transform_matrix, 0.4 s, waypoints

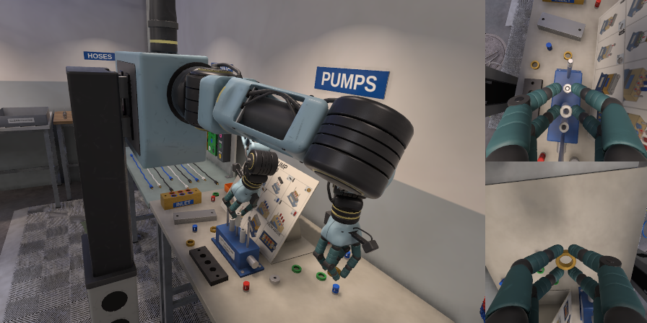R 342 -341 963, 0 0 -100, -100 9 0, 6, tips 19 -11 130, 19 11 131, -19 10 131, -19 -11 130. L 270 9 961, -5 50 -87, 100 9 0, 12, tips 19 14 131, 19 -14 131, -19 -14 131, -19 15 131. Base. Camera -144 -723 1410, 48 82 -32, 87 -49 5
right matrix: -0.087 -0.996 -0.004 0.342 -0.996 0.087 0.004 -0.341 -0.004 0.004 -1.000 0.963; gripper: 0.006; thumb: 0.019 -0.011 0.130; index: 0.019 0.011 0.131; middle: -0.019 0.010 0.131; ring: -0.019 -0.011 0.130
left matrix: -0.076 0.996 -0.046 0.270 0.863 0.089 0.498 0.009 0.500 -0.002 -0.866 0.961; gripper: 0.012; thumb: 0.019 0.014 0.131; index: 0.019 -0.014 0.131; middle: -0.019 -0.014 0.131; ring: -0.019 0.015 0.131
base: 0.000 0.000 0.000

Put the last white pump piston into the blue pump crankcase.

right matrix: -0.087 -0.996 -0.004 0.342 -0.996 0.087 0.003 -0.341 -0.003 0.004 -1.000 0.963; gripper: 0.003; index: 0.019 0.009 0.130; middle: -0.019 0.009 0.130; ring: -0.019 -0.010 0.130
left matrix: -0.076 0.996 -0.046 0.270 0.863 0.089 0.498 0.010 0.500 -0.002 -0.866 0.941; middle: -0.019 -0.005 0.128; ring: -0.019 0.006 0.127
